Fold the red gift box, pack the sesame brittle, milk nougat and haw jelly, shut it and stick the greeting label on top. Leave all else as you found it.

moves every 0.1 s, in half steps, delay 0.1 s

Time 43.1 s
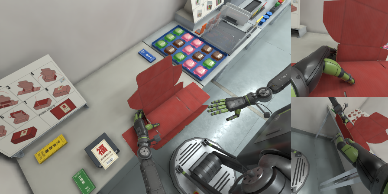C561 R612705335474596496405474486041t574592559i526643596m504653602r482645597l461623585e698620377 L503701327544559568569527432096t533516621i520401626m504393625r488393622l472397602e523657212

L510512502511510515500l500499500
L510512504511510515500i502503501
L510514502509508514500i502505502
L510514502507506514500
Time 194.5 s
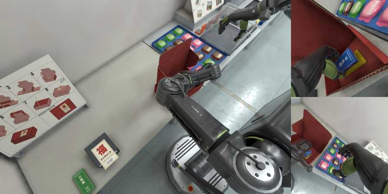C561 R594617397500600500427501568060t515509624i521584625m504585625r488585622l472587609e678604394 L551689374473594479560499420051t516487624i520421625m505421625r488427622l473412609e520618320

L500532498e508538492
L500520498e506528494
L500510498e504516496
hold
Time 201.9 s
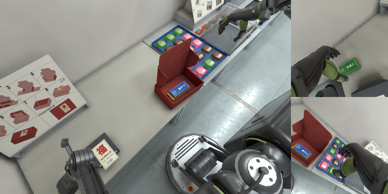C561 R594617397501600500427501568060t515509624i521584625m504585625r488585622l472587609e679604393 L426680248500600501572499569083t515503624i521405625m504405625r487404622l473407608e493604213

L502524496498498500500
L502548492
L502560492500498500500
L502558496
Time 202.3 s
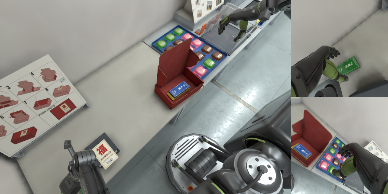C561 R594617397501600500427501568060t515509624i521584625m504585625r488585622l472587609e678604393 L426687247501600500571500570083t515503624i521405625m504405625r487404622l473407608e492604215

L502550498
L502540498
L504532500
L504524500
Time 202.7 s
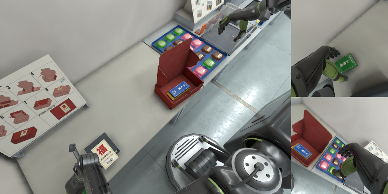C561 R594617397501600500427501568060t515509624i521584625m504585625r488585622l472587609e679604393 L426698247500600500571500571083t515503624i521405625m504405625r487404622l473407608e490607220

L502512500
L502502498
Lm500499500
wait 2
Lm499499500
Lt500495500i500505500m499505500r500504500l500506502
Lm500505500
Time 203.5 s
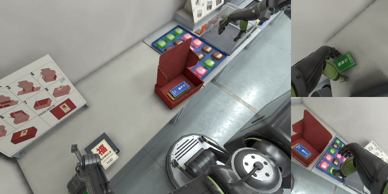C561 R594617397501600500427501568060t515509624i521584625m504585625r488585622l472587609e679604393 L426701247500600500571500570083t515503624i521405625m504404625r487404622l473407608e489608222

Lt500495500i500505500m500505500r500504500l499506501
Lt500495500i500505500m500505500r500504500l499501499
Lt500495500i500505500m500505500r500504500l499499499
Lt500495500i500505500m500505500r500504500l499497498
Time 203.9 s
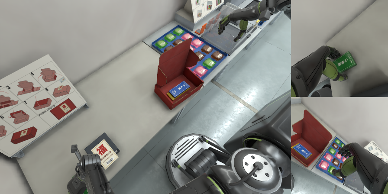C561 R594617397501600500427501568060t515509624i521584625m504585625r488585622l472587609e679604393 L426701247500600500571500570071t515497624i521411625m504409625r488409622l473417611e489608222

Lt500495500i500505500m500505500r500505500l499497498
Lt500495500i500505500m500505500l499496498
Lt500495500i500505500m500505500r500505500l499492498
Lt500496500i500505500m500505500r500505500
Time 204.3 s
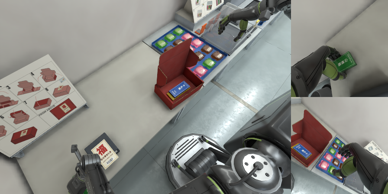C561 R594617397501600500427501568060t515509624i521584625m504585625r488585622l472587609e678604393 L426701247500600500571500570059t515490624i521417625m504415625r488415622l473418611e489608222

Lt500496500i500505500m500505500r500505500
Lt500501500i500501500m500505500r500505500
Lm500505500r500505500
Lt500496500i500502500m500499500r500505500
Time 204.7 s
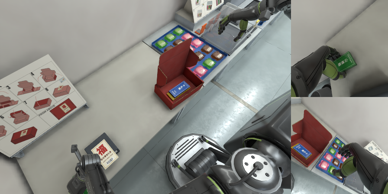C561 R594617397501600500427501568060t515509624i521584625m504585625r488585622l472587609e678604393 L426701247500600500571500570053t515489624i521421625m504420625r488420622l472410609e489608222

Lt501487499i500505499m500499500r500503500
Lt501480498i500509499m500501500
Li500509499m500504499r500504499
Lt500482498i500511499m500506499
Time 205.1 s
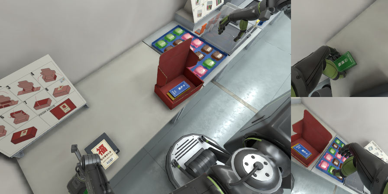C561 R594617397501600500427501568060t515509624i521584625m504585625r488585622l472587609e679604393 L426701247500600500571500570051t516487624i521421625m504420625r487422622l472410609e489608222

hold
Lm500505499
Lt500482497m500504499
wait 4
L504496502
L504496504
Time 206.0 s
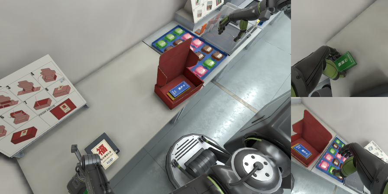C561 R594617397501600500427501568060t515509624i521584625m504585625r488585622l472587609e679604393 L426701247500600500571500570050t516487624i521422625m504422625r487422622l472410609e489608222

hold
hold
hold
L502464498t499482497
L504430500
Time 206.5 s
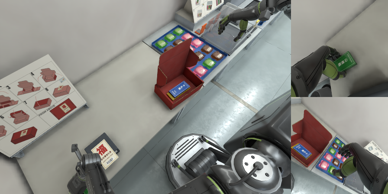C561 R594617397501600500427501568060t515509624i521584625m504585625r488585622l472587609e679604393 L426701248500600500571500570050t516487624i521422625m504422625r487423622l472410609e489608222

L508416504500502502500
L513418517500504500500
L530430541502512498500
L547444566502520498500
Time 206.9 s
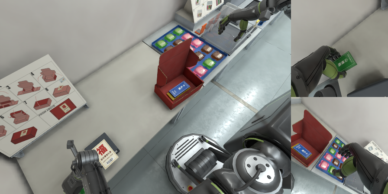C561 R594617396501600500427501568060t515509624i521584625m504585625r488585622l472587609e679604393 L428685249500600500572500569050t515487624i521422625m504422625r487423622l472410609e492605215

L556452581500524498500
L558456583500524498500
L560458585502524498500
L558458583502524496500
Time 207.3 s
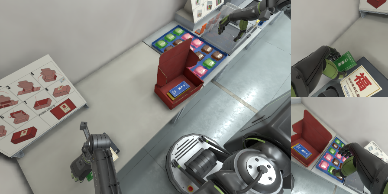C561 R594617397501600500427501568060t515509624i521584625m504585625r488585622l472587609e678604393 L439675266501600500583499556050t515487624i521422625m504422625r487423622l472410609e493604214

L558456583502524496500e483492527
L560458583502524498500e480490535
L560458583502524498500e478492539
L562462581500524496500e478494545
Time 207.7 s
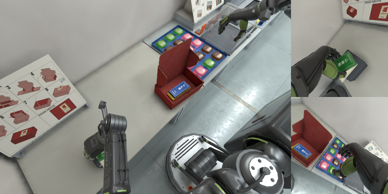C561 R594617397501600500427501568060t515509624i521584625m504585625r488585622l472587609e679603393 L451666284503600501591497540050t515487624i521422625m504422625r487423622l472410609e489602220

L568470577500524496500e482492549
L579482574502524498500e484494551
L587496564502524498500e485494553
L591508556500522496500
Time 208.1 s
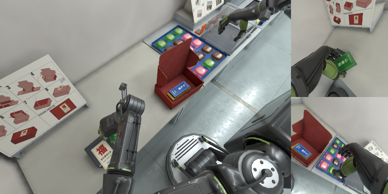C561 R594617397501600500427501568060t515509624i521584625m504585625r488585622l472587609e679604393 L466660301505600501597495523050t515487624i521422625m504422625r487423622l472410609e485601231

L594512554500522496500
L594516552500522498500t498482498r501504499
L596516553500522498500
L594516550500520498500e494504586
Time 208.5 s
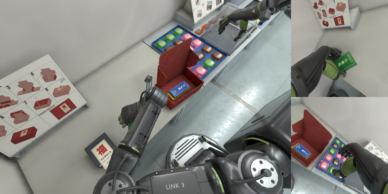C561 R594617397501600500427501568060t515509624i521584625m504585625r488585622l472587609e678604393 L487663314507600500600493506050t515487624i521422625m504422625r487422622l472410609e482601244

L594516550500520498500
L596516551500522498500
L594516550500522496500
L594514552500520496500t501481497r500503500e521516599
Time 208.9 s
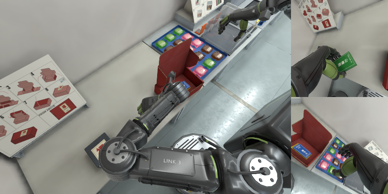C561 R594617397501600500427501568060t515509624i521584625m504585625r488585622l472587609e678604393 L507667325508600498599492490050t514487625i521423625m504422625r488422622l472410609e483604264

L594514550500520498500e527512599
L594516550500522498500e537518598
L592516552500522498500e542516592
L589514556502524498500
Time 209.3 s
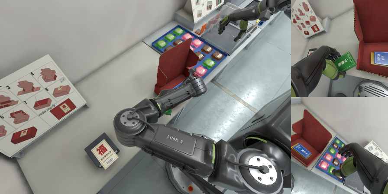C561 R594617397501600500427501568060t515509624i521584625m504585625r488585622l472587609e679604393 L528671337509600497596491474050t514487624i521422626m504422625r487422622l472410609e489608286

L577510562502530500500
L561506567504534502500
L541504570506536504500
L523500567506536504500e523488529
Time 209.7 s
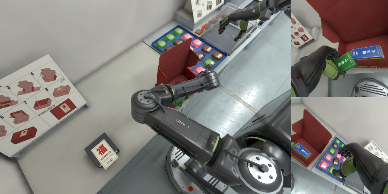C561 R595617397500600500427501568060t515509624i521584625m504585625r488585622l472587609e679604393 L545674351507600496588491454050t514487624i521422626m504422625r487422622l472410609e499610303

L513496567506538504500e513482519
L509496564506538506500e513486517
L507496564508536506500e515488517
L505496562506534504500
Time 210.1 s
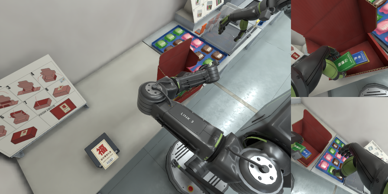C561 R594617397501600500427501568060t515509624i521584625m504585625r488585622l472587609e678604393 L549674366503600497572496431050t514487624i521422626m504422625r487422622l472410609e504608309

L502496538504522504500
Lt502482497i499510498
hold
hold
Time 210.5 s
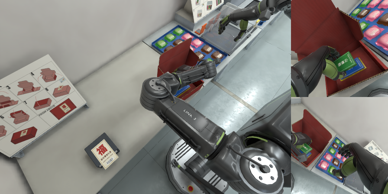C561 R595617397500600500427501568060t515509624i521584625m504585625r488585622l472587609e679604393 L551674375499600499560500420050t515487624i521422625m504422625r487422622l472410609e506606311

hold
hold
L496498498
L496498496
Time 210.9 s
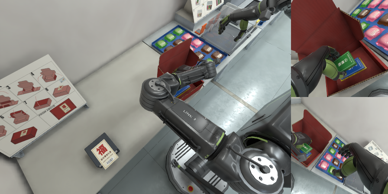C561 R594617397500600500427501568060t515509624i521584625m504585625r488585622l472587609e679604393 L550674375500600500560500420050t516487624i521422625m504422625r487422622l472410609e506606311

hold
hold
hold
L500522498t499482498m501504500
L500548498
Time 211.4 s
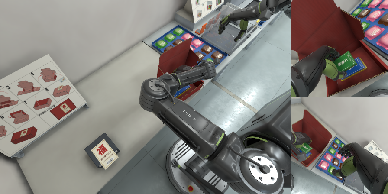C561 R594617397500600500427501568060t515509624i521584625m504585625r488585622l472587609e679604393 L550674375500600500560500420050t516487624i521422625m504422625r487422622l472410609e506606310

L502558498
L502554498
L500544496e508526502
L498532496e506516502
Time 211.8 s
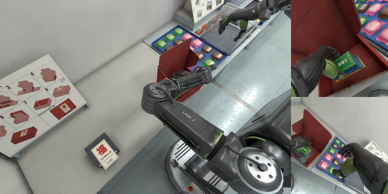C561 R594617397500600500427501568060t515509624i521584625m504585625r488585622l472587609e679604393 L550686375499600499560500420050t515487625i521422625m504422625r487422622l472410609e507614311

L500522498e502510500
L500516498
L500508498
hold
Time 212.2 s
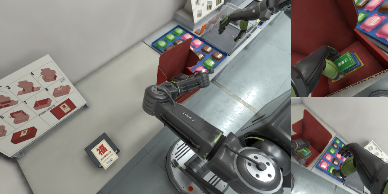C561 R595617397500600500427501568060t515509624i521584625m504585625r488585622l472587609e678604393 L550692375499600500560500420050t515487625i521422625m504422625r487422622l472410609e508617311

hold
R500526500504486508500 L500500498
R500556504507474514500 L500502498
R504568504509470518500
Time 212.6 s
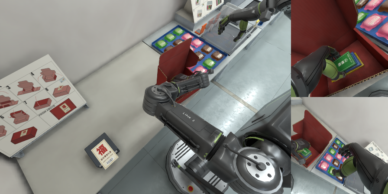C561 R594619397498600501424498565060t515509624i521584625m504585625r488585622l472587609e681605392 L550693375500600500560500420050t515487624i521422625m504422625r487422622l472410609e508617311

R504568504509468518500 L500504496
R502566504509468518500
R500568506507468518500
R500568506507468520500
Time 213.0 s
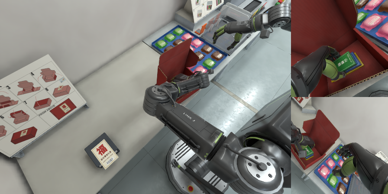C561 R594634399485599505412484545060t515509624i521584625m504585625r488585622l472587609e697609383 L550693375499600500560500420050t515487624i521422625m504422625r487422622l472410609e508617311

R502568506509468520500
R502566504509468518500
R498566506507470518500
R488564507505470518500
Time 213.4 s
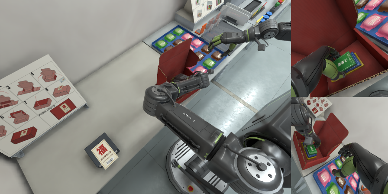C561 R594649400470595505407469521060t515509624i521584625m504585625r488585622l472587609e704608376 L550693375499600500560500420050t515487624i521422625m504422625r487422622l472410609e508617311

R476560505503468518500
R464554502503468520500
R458548498503470518500 Lt501482497m500504499
R455534488501478514500e457556516
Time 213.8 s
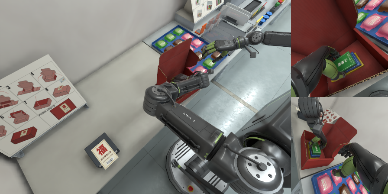C561 R589663402456590499410456499060t515509624i521584625m504585625r488585622l472587609e700617379 L550693375499600500560500420050t515487624i521422625m504422625r487422622l472410609e508617311

R453518478500488508500
R455506476
R459502476502498500500
R461498478
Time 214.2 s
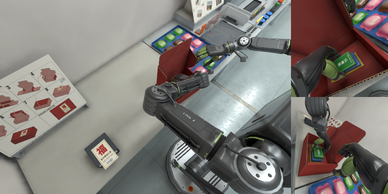C561 R579668399451587494414450490060t515509624i521584625m504585625r488585622l472587609e692626382 L550693375499600500560500420050t515487624i521422625m504422625r487422622l472410609e508617311

R469496483
R506492498
R543484514500502500500
R556464511500514498500
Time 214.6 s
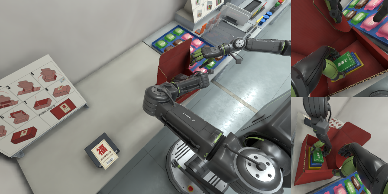C561 R574668396451587494414450489060t515509624i521584625m504584625r488585622l472587609e689627383 L550693375499600500560500420050t515487624i521422625m504422625r487422622l472410609e508617311

R546446494500526496500
R533444486500528496500
R521450483500524496500
R513454483500522496500 L500504496500500498500
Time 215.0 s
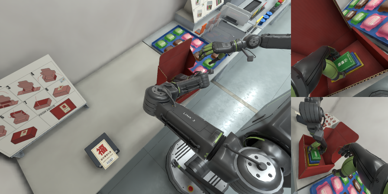C561 R585658397452588502412452502060t515509624i521584625m504584625r488585622l472587609e700615379 L550693375499600500560500420050t515487624i521422625m504422625r487422622l472410609e508617311

R507468488500516498500
R502486494 L500502496
hold
hold
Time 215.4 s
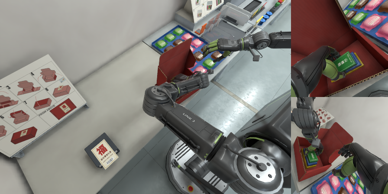C561 R587652395454588507412453512060t515509624i521584625m504584625r488585622l472587609e703610377 L550693375500600500560500420050t515487624i521422625m504422625r487422622l472410609e508618311

L500498498
hold
hold
hold
L500498498
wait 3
Lt502482498i500509499m499504499
Rt500506500i500495500m500495500r500495500l500495500 Lt501490499i500505499m500502499r500502500
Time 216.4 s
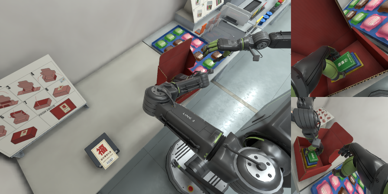C561 R587652395454588507412453512060t515509624i521584625m504584625r488585622l472587609e703610377 L550693375500600500560500420050t515487624i521422625m504422625r487422622l472410609e508618311

Lt500499500i500501500m501500500r500501500
Ri500495500m500495500r500495500 Lt500502500i500498500m501498500r500498500l500498499
Rt500504500m500499500r500497500l500497500 Lt500504500i500496500m500496500r500496500l500496499
Rt501517498i500492499m500496499 Lt500508500i500490500m500490500r500490500l500492497
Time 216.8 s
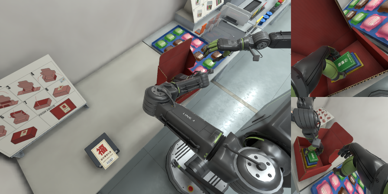C561 R587652395454588507412453512050t515515624i521579625m504579625r488580622l472582609e703610377 L550693375500600500560500420054t515489624i521420625m505420625r487421622l473410609e508618311

Rt500504500i500497500m500498500 Lt500520499i500479500m500480500r500481500l500490496
Rt499497500i500501500m500499500 Lt500521499i500480500m500477500r500479500l500490495
Ll500493496
Rt500495500 Li500494499r500491499
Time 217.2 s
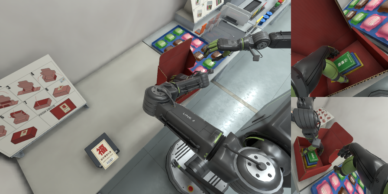C561 R587652395454588507412453512043t515519624i521576625m504577625r488578622l472580609e703610377 L550693375500600500560500420096t515510623i521398625m504398625r487400622l473399604e508618311

Lt500501500r500495499
hold
hold
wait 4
L500484496
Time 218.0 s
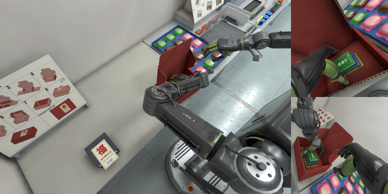C561 R587652395454588507412453512047t515516624i521578625m504578625r488578622l472580609e703610377 L550693375500600500560500420096t515512623i521396625m504394625r487393621l473398604e508618311

L500454496
L498430494502502500500
L499422488502506502500e484452493
L501434476504512502500e481452487
